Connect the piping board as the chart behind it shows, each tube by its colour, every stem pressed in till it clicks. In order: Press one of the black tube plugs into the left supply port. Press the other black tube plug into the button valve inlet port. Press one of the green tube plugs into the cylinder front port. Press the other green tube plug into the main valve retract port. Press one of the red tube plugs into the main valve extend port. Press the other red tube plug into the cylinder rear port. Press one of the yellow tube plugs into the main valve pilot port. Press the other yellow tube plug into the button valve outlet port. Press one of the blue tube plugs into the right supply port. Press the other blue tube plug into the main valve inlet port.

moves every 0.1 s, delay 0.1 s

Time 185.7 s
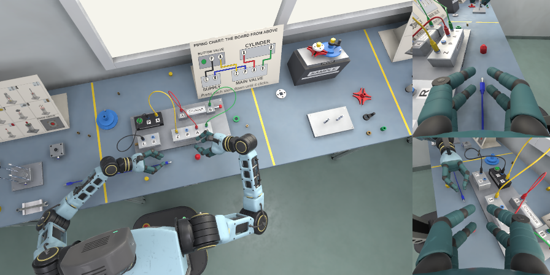C574 R499785324422559519523498597018t519483631i519517631m481517631r481483631e546785244 L451812312587546519522499402018t519517631i519483631m481483631r481517631e353789244

hold
R499500499
hold
hold
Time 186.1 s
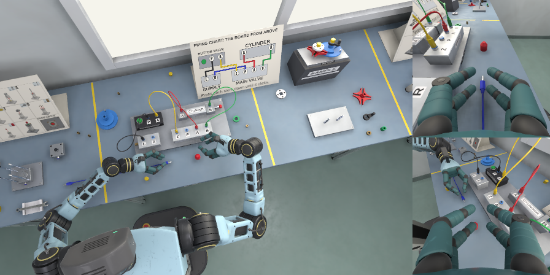C574 R500785324422559520525501597018t519483631i519517631m481517631r481483631e546785244 L451813312587545519522500402018t519517631i519483631m481483631r481517631e353789244

hold
R498499499 L499499499
L498499499
R498499499
L499499499
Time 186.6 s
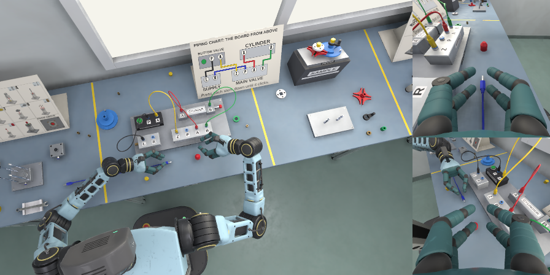C574 R500785324422559520525501597018t519483631i519517631m481517631r481483631e546785244 L451813312587546519522500402018t519517631i519483631m481483631r481517631e353789244

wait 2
L501503497
L501507495
L501513495
L500516497
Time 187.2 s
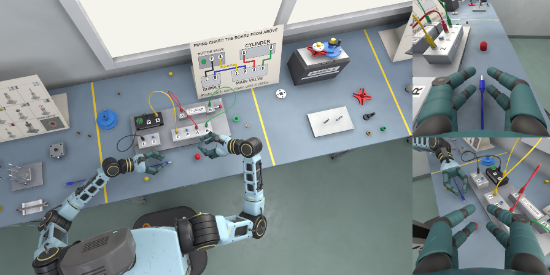C574 R500785324422559520525500597018t519483631i519517631m481517631r481483631e546785244 L451814312587546519522500402018t519517631i519483631m481483631r481517631e353789243

L500513498
hold
hold
L499501499t500496500i500504500m500504500r500496500
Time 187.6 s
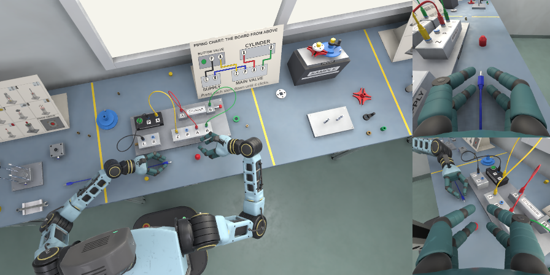C574 R500785324422559520525500597018t519483631i519517631m481517631r481483631e546785244 L452818311587545519522500402018t519517631i519483631m481483631r481517631e354790242

hold
R499499499 Lt500496500i500504500r500496500
Lt500496500i500504500m500505500r500495500
Lt500496500i500504500m500505500r500495500
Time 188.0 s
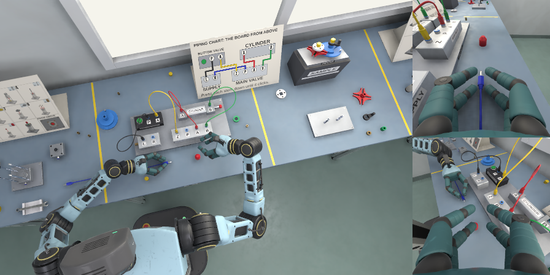C574 R500785324422559520525500597018t519483631i519517631m481517631r481483631e546785244 L452818311587545519522500402011t519513631i519487631m481485631r481515631e354790242

Lt500496500i500504500m500505500r500495500
Lt500496500i500504500m500506500r500495500
Lt500496500i500504500m500506499r500495500
Lt500496500i500504500m500507499r500495500
